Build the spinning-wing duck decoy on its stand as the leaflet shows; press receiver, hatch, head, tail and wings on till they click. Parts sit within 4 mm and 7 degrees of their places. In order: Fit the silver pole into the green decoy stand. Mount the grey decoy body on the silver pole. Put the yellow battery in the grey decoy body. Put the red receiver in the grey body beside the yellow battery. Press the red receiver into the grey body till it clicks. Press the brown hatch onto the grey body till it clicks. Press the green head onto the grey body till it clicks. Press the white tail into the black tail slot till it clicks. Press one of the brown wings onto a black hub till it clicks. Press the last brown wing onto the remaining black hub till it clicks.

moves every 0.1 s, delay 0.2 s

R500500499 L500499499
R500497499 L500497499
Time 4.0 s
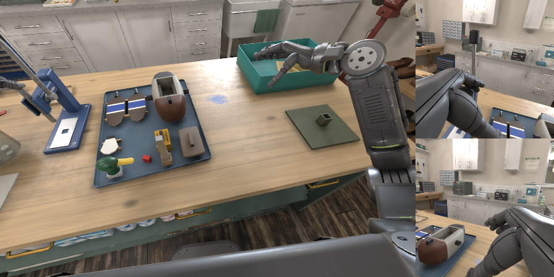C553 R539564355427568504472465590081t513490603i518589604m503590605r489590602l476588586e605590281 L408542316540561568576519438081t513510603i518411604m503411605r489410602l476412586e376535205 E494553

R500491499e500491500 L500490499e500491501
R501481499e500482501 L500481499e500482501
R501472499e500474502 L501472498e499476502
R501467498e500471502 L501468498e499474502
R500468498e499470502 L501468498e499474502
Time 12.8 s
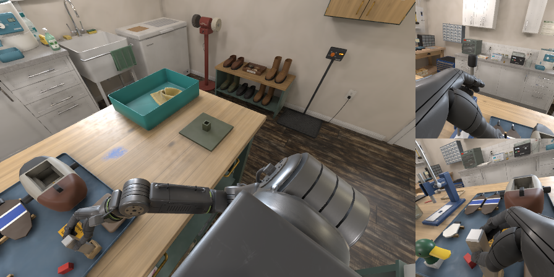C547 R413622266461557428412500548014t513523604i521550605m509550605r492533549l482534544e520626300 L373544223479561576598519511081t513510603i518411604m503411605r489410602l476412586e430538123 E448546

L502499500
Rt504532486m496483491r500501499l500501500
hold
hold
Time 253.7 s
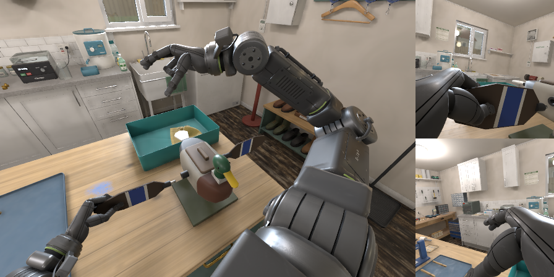C540 R472533340423553465441462571081t512490603i520588605m506588605r491534556l482533550e582561327 L440607307563546562546542422000t515464603i518453606m503458603r490461600l477458592e417620191 E453539

hold
hold
hold
L501504498504503496500
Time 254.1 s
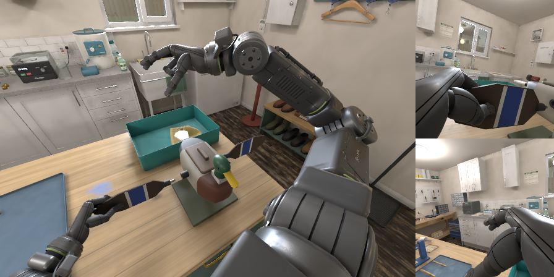C540 R472533340423554465441462571081t512490603i520588605m506588606r491534556l482533550e582560327 L440607307563546562547541422000t515464603i518453606m503458603r490461600l477458592e418621191 E453539

L500509498507504492500
L498510498507504492500
hold
L498503499502500497500
L499500499
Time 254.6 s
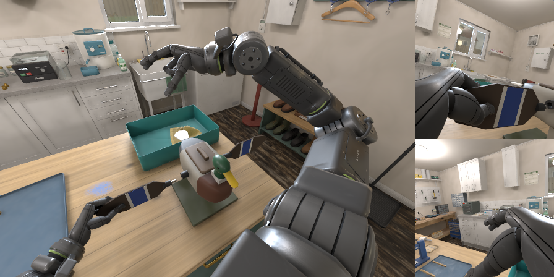C540 R472533340423554465441462571081t512490603i520588605m506588605r491534556l482533550e582560327 L440609307568538562547542423000t515464603i518453606m503458603r490461600l477458592e413617189 E453539

hold
hold
hold
hold
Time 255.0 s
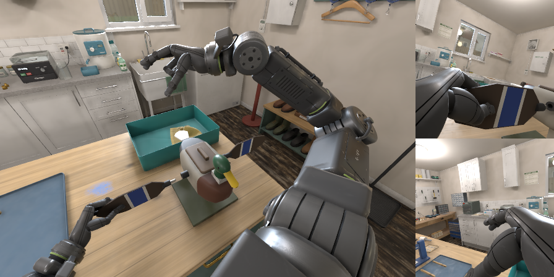C540 R473533340423553465441462571081t512490603i520588605m506588605r491534556l482533550e582561327 L440610307569536563548542423000t515464603i518453606m503458603r490461600l477458592e413617189 E453539

hold
L499499499
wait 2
L500499498
Lt503458465r501502499
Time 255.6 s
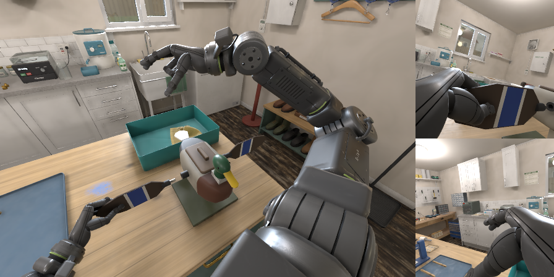C540 R472533340423554465441462571081t512490603i520588605m506588605r491534556l482533550e582561327 L440609308569536563548542423000t515464603i518453606m503458603r490461600l477458592e413617189 E453539

hold
hold
L502500499
L504500499
L506500499500499499500
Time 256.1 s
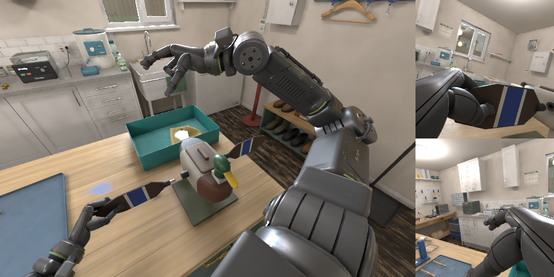C540 R472533340423554465441462571081t512490603i520588605m506588606r491534556l482533550e582561327 L440609307569536563548542423000t514464603i518453606m503457603r490461601l477458592e413617189 E453539

L507500499
L507500499500498500500
L507500500
L507500501501499500500
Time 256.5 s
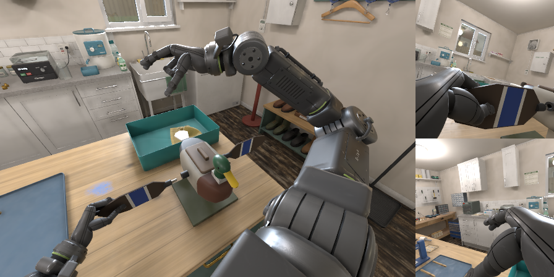C540 R472533340423554465441462571081t512490603i520588605m506588605r491534556l482533550e582561327 L441610308569536563549542423000t514464603i518453606m503457603r490461601l477458592e416620189 E453539

L507500502
L507499502
L507499502
L506499502
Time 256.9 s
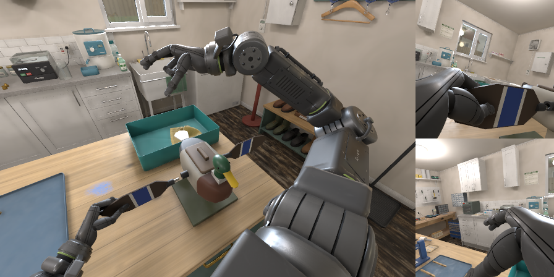C540 R472533340423554465441462571081t512490603i520588605m506588605r491534556l482533550e582560327 L443610308568536564550542424000t514464603i518453606m503457603r490461601l477458592e419622190 E453539

L507499502
L507499503
L507499503
L507499503
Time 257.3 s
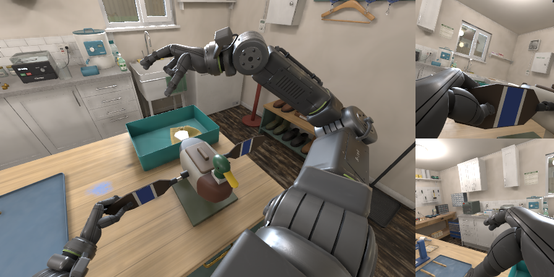C540 R472533340423554465441462571081t512490603i520588605m506588606r491534556l482533550e582560327 L445610309568535564550542424000t514464603i518453606m503457603r490461601l477458592e421623192 E453539

L507499503
L508499503
L509500504
L501500499
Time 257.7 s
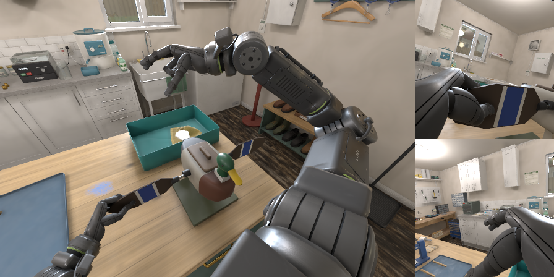C540 R473533340423554465441462571081t512490603i520588605m506588605r491534556l482533550e582561328 L447610311568535564550542424000t514464603i518453606m503457604r490460601l477458592e423624193 E453539

hold
L501499499
hold
hold
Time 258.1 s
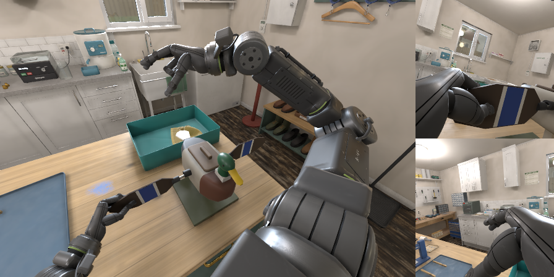C540 R473533340423554465441462571081t512490603i520588605m506588605r491534556l482533550e582561328 L447610310568535564550542424000t514464603i518453606m503457604r490460601l477458592e423624193 E453539

hold
L499500498
L496500495
L493500493
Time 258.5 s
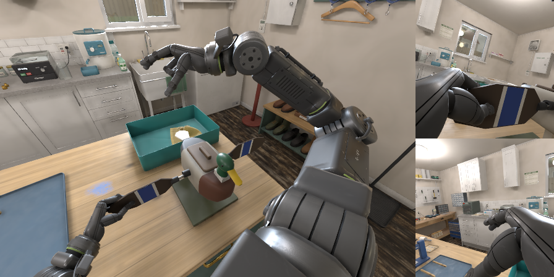C540 R473533340423554465441462571081t512490603i520588605m506588605r491534556l482533550e582561328 L446610310568535564550542424000t514464603i518453606m503457604r490460601l477458592e422623192 E453539

L491500492
L492499493
hold
hold
